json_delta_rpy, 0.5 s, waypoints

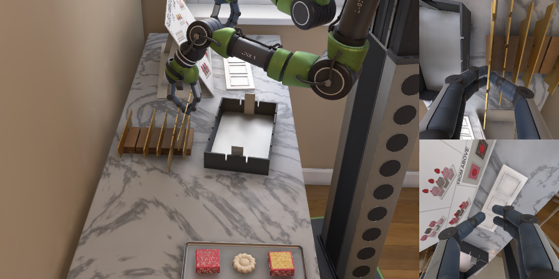R 278 -457 1021, 0 0 -100, -91 -42 0, 12, tips 0 -15 145, 12 14 146, -12 14 146. L 454 -26 969, -7 2 -100, 97 -25 -7, 0, tips 0 6 144, 12 -7 146, -12 -7 147. Base. Camera 535 1150 1725, -10 -80 -59, -99 13 0

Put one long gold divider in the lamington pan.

{"right": {"position": {"x": -0.4, "y": -0.1, "z": 0.6}, "thumb": {"thumb_x": 0.0, "thumb_y": -0.1, "thumb_z": 0.0}, "index": {"index_x": 0.0, "index_y": -0.6, "index_z": -0.1}, "middle": {"middle_x": 0.0, "middle_y": -0.6, "middle_z": -0.1}}, "left": {"position": {"x": -136.5, "y": 9.1, "z": -7.1}, "rotation": {"roll": 0.8, "pitch": 2.7, "yaw": -3.6}, "thumb": {"thumb_x": 0.0, "thumb_y": -28.6, "thumb_z": -19.0}, "index": {"index_x": 0.0, "index_y": 22.7, "index_z": -12.5}, "middle": {"middle_x": 0.0, "middle_y": 25.8, "middle_z": -15.0}}, "base": {"forward": 0.1, "left": 0.1, "turn_left": 0.0}}
